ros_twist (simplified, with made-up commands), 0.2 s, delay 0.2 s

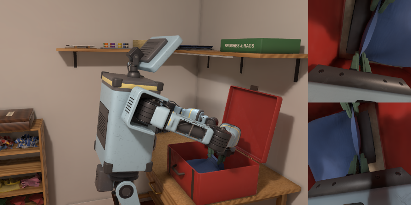R 501 -116 103, -5 26 -97, 100 -4 -6, 7. L 516 7 97, -6 -14 -99, -100 3 5, 7. Base. Camera -385 -1336 767, 35 91 -21, 94 -35 2

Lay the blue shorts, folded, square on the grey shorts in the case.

right_twist: {linear: {x: 0.005, y: 0.001, z: 0.001}, angular: {x: 0.01, y: 0.02, z: 0.00}}
right_gripper: {position: 0.022}
left_twist: {linear: {x: 0.007, y: -0.004, z: 0.001}, angular: {x: -0.01, y: 0.01, z: 0.00}}
left_gripper: {position: 0.012}
cmd_vel: {linear: {x: 0.000, y: 0.000}, angular: {z: 0.00}}
